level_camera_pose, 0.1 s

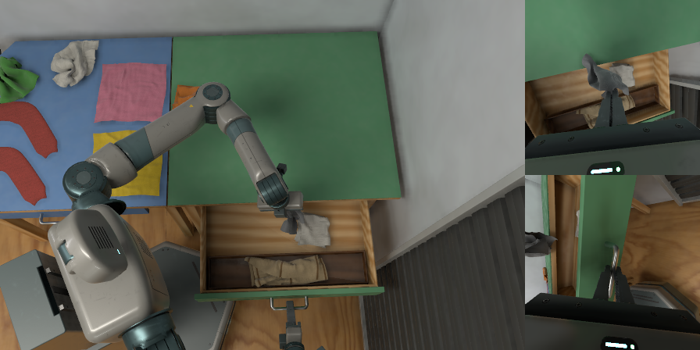R 105 1629 106, -3 61 79, 3 79 -61, 12. L 93 1422 381, 23 97 1, 97 -23 -3, 2. Base. Camera 2357, 1 94 34, 100 -1 0
R526907276497561579503579439012 L523856345523597501597477497002 B500500500

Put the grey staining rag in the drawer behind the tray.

R526908276498562579502579438006 L523862344528596501596472496002
